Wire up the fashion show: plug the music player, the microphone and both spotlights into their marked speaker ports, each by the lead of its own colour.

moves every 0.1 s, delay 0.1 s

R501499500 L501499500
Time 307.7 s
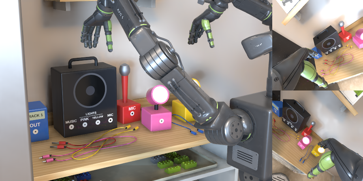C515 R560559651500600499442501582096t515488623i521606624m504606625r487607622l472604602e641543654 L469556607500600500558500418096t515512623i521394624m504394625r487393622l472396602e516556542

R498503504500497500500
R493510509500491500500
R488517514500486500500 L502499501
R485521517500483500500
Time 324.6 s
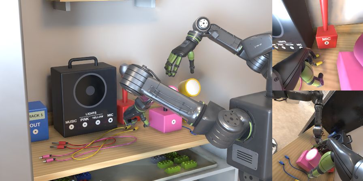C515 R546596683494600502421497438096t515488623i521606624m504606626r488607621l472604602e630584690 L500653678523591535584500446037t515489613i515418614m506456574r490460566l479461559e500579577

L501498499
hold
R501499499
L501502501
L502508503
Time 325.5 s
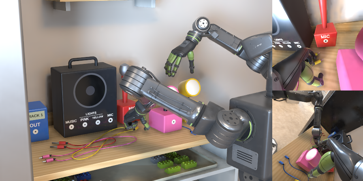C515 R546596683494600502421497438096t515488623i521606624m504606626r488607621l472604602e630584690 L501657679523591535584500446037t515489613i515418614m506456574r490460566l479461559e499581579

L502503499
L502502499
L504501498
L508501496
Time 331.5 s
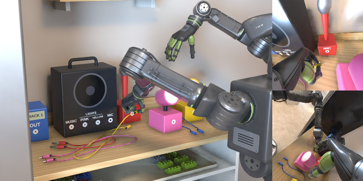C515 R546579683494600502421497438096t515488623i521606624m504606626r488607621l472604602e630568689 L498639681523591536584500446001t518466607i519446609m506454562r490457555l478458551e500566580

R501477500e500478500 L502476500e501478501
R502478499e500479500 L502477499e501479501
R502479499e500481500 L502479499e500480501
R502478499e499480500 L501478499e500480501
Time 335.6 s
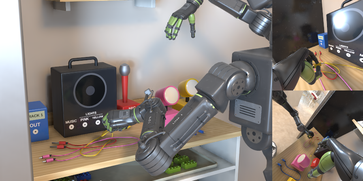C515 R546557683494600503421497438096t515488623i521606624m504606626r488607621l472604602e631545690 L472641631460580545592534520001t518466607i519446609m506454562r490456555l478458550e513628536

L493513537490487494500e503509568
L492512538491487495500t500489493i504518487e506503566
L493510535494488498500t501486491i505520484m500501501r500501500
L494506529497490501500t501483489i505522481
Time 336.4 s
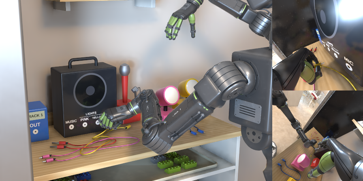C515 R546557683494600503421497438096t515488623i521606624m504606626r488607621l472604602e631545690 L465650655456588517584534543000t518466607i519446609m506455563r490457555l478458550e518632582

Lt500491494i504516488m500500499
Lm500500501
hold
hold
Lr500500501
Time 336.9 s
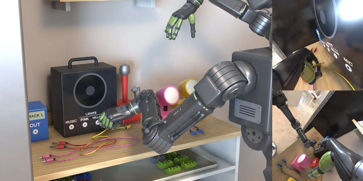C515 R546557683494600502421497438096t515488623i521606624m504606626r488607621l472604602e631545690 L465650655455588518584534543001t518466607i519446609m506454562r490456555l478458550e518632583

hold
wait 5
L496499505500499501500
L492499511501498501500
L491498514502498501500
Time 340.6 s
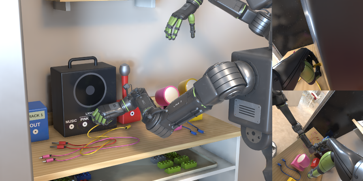C515 R546558683494600502421497438096t515488623i521606624m504606626r488607621l472604602e631545690 L455651671451585520579534550000t517465607i519445609m506454562r490456556l478458550e521624599

hold
hold
hold
hold
hold
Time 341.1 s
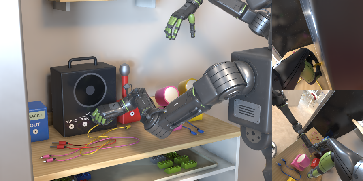C515 R546557683494600502421497438096t515488623i521606624m504606626r488607621l472604602e631545690 L455651670451585521580534549000t517465607i519445609m506454562r490456556l478458550e520624598

hold
hold
hold
hold
hold
hold
hold
hold
hold
hold
hold
hold
hold
hold
hold
hold
hold
hold
hold
hold
hold
hold
hold
hold
L502497496
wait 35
Lt504477483i508529471
hold
hold
hold
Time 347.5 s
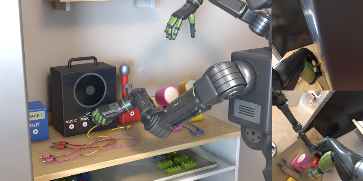C515 R546557683494600502421497438096t515488623i521606624m504606626r488607621l472604602e631545690 L455651670451585521580534549000t518465607i519446609m506454562r490456556l478458550e520624598

hold
hold
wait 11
L501497500t501487493i504517488
L500498503t501500500i500501500
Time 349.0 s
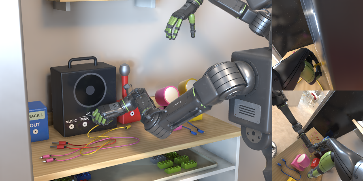C515 R546557683494600502421497438096t515488623i521606624m504606626r488607621l472604602e631545690 L455651670451585521580534549000t518465607i519446609m506454562r490456556l478458550e520624598

Lt501502500i500498500
Lt501504500i500496500
Lt500509499i499488499m500501503r500501502l500501501
L502499500t499509500i498488498m500502507r500502506l500501503
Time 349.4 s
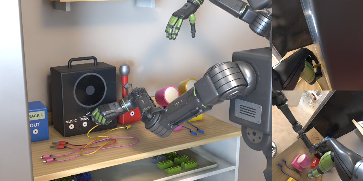C515 R546557683494600503421497438096t515488623i521606624m504606626r488607621l472604602e631545690 L455650670451584521580534550003t518467607i518444609m506454562r490456556l478458550e520623599

L505494497t499503500i499493499m500502507r500501504l501502506
L508489494m500501507r500503504l501501504
L509487492t500497499m500500505r500502504l501502503
L510488492500501500500m500500504r500501505l501501503
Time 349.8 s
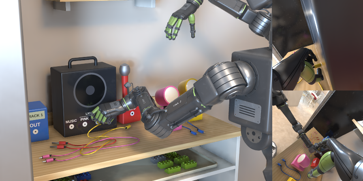C515 R546558683494600502421497438096t515488623i521606624m504606626r488607621l472604602e631545690 L457648670451585521580534549015t518474607i517433608m506457570r490459561l478460555e520624598

L515488494499504498500
L521488496499508496500
L527488497499513495500l500500501
L531488497499516494500l500500501
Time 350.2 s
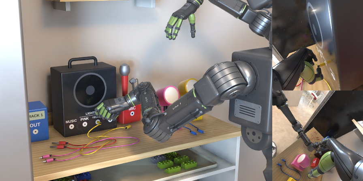C515 R546557683494600502421497438096t515488623i521606624m504606626r488607621l472604602e631545690 L463643668455586523584532544013t518473606i517433608m506457574r490460566l479461558e519626594

L534491500498516493500
L534494503498517493500e498503492
L534498507498517493500
L534501509498517493500
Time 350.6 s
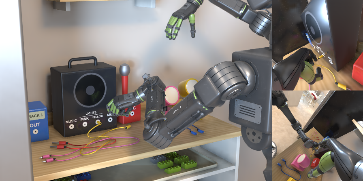C515 R546557683494600502421497438096t515488623i521606624m504606626r488607621l472604602e631545690 L478640669470590531595524521013t518472606i517433608m506457574r490460566l479461559e518629587

L534504514498517493500
L533507517497518494500
L528510521497518495500
L520511523498518495500
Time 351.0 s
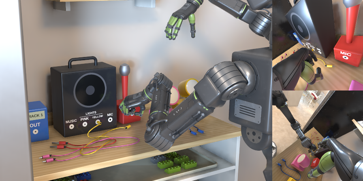C515 R546557683494600502421497438096t515488623i521606624m504606626r488607621l472604602e631545690 L491642674486593533599516499013t518472606i517433608m506457574r490460566l479461559e520631587

L502509520498517494500e493492503
L485507514499517494500
L478510508501517494500
L480515503502516493500
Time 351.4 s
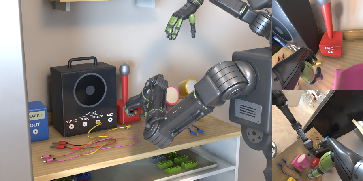C515 R546557683494600502421497438096t515488623i521606624m504606626r488607621l472604602e631545690 L495647684504595531595506469013t518472606i517433608m506457574r490460566l479461559e518629588

L487516500502510495500
L493515498502505498500
L498509499501502499500
hold
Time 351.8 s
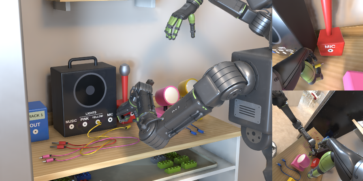C515 R546557683494600503421497438096t515488623i521606624m504606626r488607621l472604602e631545690 L489654685516593532588501453013t518472606i517433608m506457574r490460566l479461559e515628584

hold
hold
hold
L500502498
L498506498
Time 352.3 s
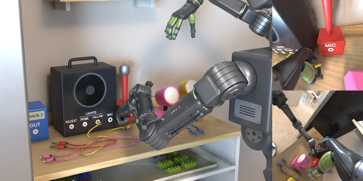C515 R546557683494600502421497438096t515488623i521606624m504606626r488607621l472604602e631545690 L489655685517593532588500453013t518472606i517433608m506457574r490460566l479461559e515629584

L497508497500499501500
L497507497
L499507498
L499507498
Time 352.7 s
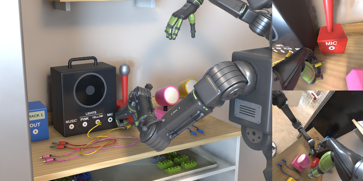C515 R546557683494600502421497438096t515488623i521606624m504606626r488607621l472604602e631545690 L488658685516593532588501453012t518472606i518433608m506457574r490460566l479461559e516630583

L499507498
L499505498
L499504498
L499503498i499500499
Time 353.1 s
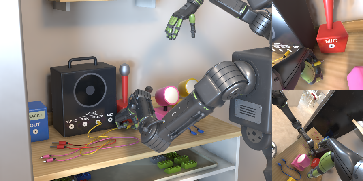C515 R546557683494600502421497438096t515488623i521606624m504606626r488607621l472604602e631545690 L488660685515593532588501453012t518472606i518433608m506457574r490460566l479461559e516630583

hold
hold
Lt500496500i500504500
hold
Lt500496501i501504501
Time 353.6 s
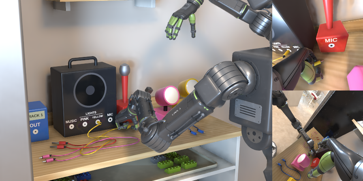C515 R546557683494600502421497438096t515488623i521606624m504606626r488607621l472604602e631545690 L488661684515594532588501453010t518471606i518436607m506457574r490460566l479461559e516630583

L500500498500499499500i500504501
Lt499498500i500505500
Lt499498500i500505500
Lt499497500i501505500
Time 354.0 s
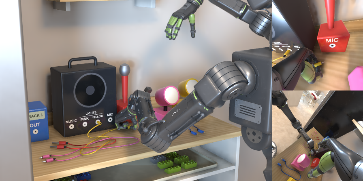C515 R546557683494600502421497438096t515488623i521606624m504606626r488607621l472604602e631545690 L488661684516593532589501454004t518467606i518441608m506457574r490460566l479461559e516630583

Li501505500
Lt500499499i501503498
Lt500493496i501508495m500500498r500500498l500499498
Lt501487493i502513492m500500497r500500497l501500497
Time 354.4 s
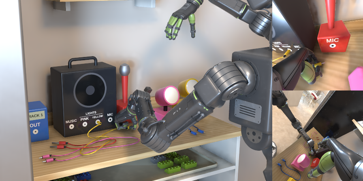C515 R546557683494600502421497438096t515488623i521606624m504606626r488607621l472604602e631545690 L488661684516593532589501454001t518466606i519444608m506457574r490460566l479461559e516630583

Lt501486493m500500497r500500497l501500497
Li502513493m500500497r500500497l501499498
Lt501486493m500500497r500500497l500500498
Lm500500497r500500497l500500498
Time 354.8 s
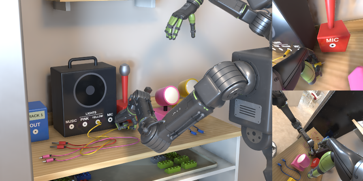C515 R546557683494600503421497438096t515488623i521606624m504606626r488607621l472604602e631545690 L488661684516593532589500454000t518465606i520445607m507457570r490460562l479460555e516630583

Lm500500497r500500497l500500498
hold
Lm500500497r500499497l500499498
hold
hold
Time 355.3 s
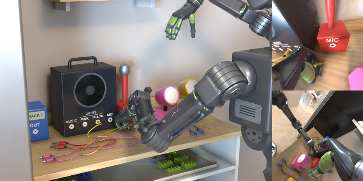C515 R546557683494600502421497438096t515488623i521606624m504606626r488607621l472604602e631545690 L488661684516593532589500454000t518465606i520445608m507457566r490460559l479460553e516630583

Lt502483491i502515490m500499498r499499499l500499499
Lt503475483i504522482r499498499
Lt504473480i505524479m500499499
L501499500t504472480i506525479
